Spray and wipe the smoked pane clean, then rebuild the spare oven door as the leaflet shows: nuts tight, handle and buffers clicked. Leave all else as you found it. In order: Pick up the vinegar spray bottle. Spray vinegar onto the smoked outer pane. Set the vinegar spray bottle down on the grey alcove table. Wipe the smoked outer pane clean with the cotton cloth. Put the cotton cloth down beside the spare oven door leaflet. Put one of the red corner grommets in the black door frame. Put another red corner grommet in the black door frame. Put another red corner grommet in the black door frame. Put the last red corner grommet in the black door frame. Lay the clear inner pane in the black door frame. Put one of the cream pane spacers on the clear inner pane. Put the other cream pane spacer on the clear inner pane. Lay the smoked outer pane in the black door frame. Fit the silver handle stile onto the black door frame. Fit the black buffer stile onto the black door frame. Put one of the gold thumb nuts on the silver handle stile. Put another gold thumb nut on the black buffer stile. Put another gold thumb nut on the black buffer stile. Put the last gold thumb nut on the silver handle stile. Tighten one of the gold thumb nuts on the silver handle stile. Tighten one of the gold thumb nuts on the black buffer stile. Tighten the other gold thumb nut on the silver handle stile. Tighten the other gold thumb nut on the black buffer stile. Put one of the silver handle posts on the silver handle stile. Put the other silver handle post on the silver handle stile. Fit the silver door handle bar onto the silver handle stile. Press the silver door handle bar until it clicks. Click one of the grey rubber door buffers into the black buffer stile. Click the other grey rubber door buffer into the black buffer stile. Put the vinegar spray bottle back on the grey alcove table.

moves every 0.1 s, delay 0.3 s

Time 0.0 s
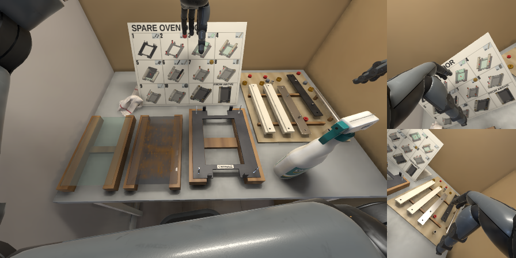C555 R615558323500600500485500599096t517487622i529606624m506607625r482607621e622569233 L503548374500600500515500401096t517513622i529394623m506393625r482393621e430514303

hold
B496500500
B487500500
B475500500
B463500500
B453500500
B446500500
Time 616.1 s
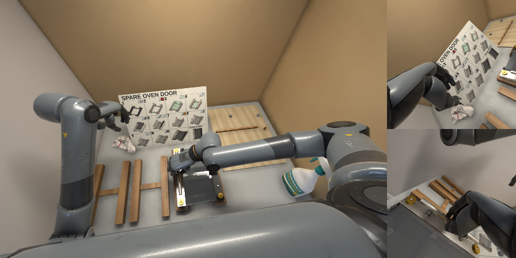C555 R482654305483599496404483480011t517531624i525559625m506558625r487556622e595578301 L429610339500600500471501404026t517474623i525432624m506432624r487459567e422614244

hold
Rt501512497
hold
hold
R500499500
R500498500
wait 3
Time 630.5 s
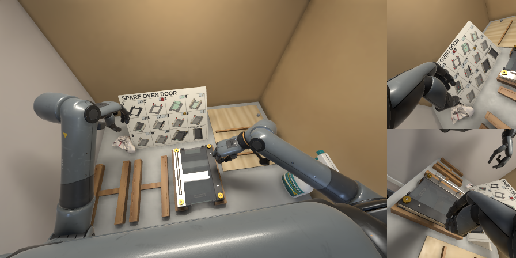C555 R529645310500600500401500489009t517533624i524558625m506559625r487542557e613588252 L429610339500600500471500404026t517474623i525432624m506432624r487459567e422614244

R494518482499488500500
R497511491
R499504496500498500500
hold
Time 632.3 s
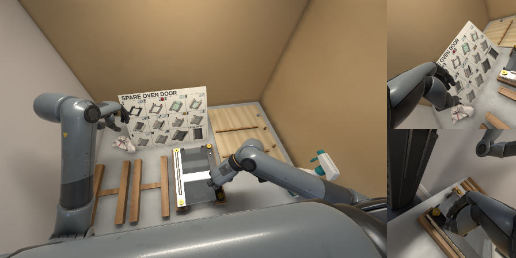C555 R526655293500600499409499460009t516533624i524558625m506560625r486543557e613588251 L429610339500600500471500404026t517474623i525432624m506432624r487459567e422614244

R500505500
R500505500
R500505500
R500505500
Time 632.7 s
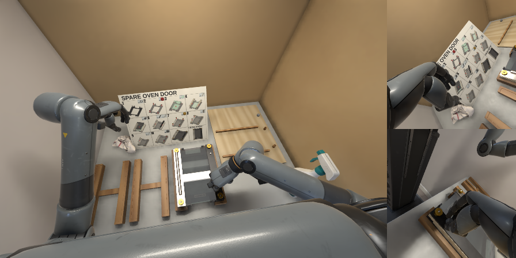C555 R526657293500600499409499460009t516533624i524558625m506560625r486543557e613589251 L429610339500600500471500404026t517474623i525432624m506432624r487459567e422614244

R500504500
hold
hold
R500500499
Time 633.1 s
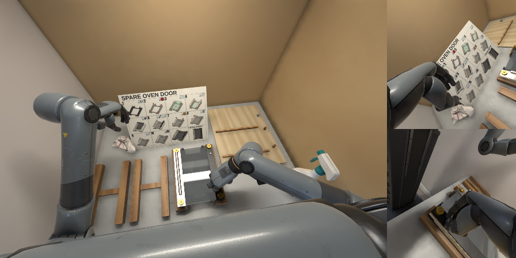C555 R526659293500600499408499460009t516533624i524558625m506560625r486543557e612590251 L429610339500600500471500404026t517474623i525432624m506432624r487459567e422614244

R500498499
hold
hold
hold
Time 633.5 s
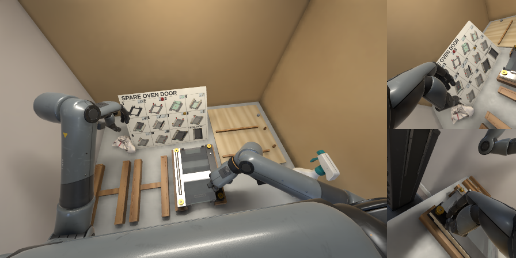C555 R526659293500600499408499460009t516533624i524558625m506560625r486543557e612590250 L429610339500600500471500404026t517474623i525432624m506432624r487459567e422614244

Rt501504499i500498499m500498499
Rt501500500i500501500m500499500
Rt500499500m500501500
Rt500498500i500502500m500502500
Rt500498500i500502500m500503500
Rt500498500i500503500m500503500
Rt500494500i501509500m500507500r500499504
Rt501495500m500505500r500499505
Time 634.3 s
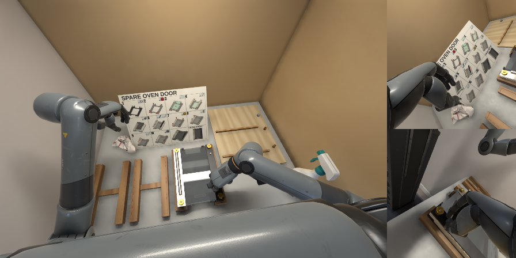C555 R526659293500600499408499460014t516530624i525560625m506562625r486543557e612590251 L429610339500600500471500404026t517474623i525432624m506432624r487459567e422614244

Rt501497500r500499505
Ri500502500r500499505
Rr500499504
Rr500499504
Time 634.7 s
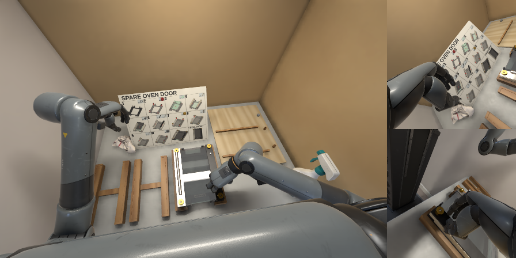C555 R526659293500600499408499460026t517525624i525568625m506568625r487542561e612590251 L429610339500600500471500404026t517474623i525432624m506432624r487459567e422614244

hold
hold
R500494500
R500482500
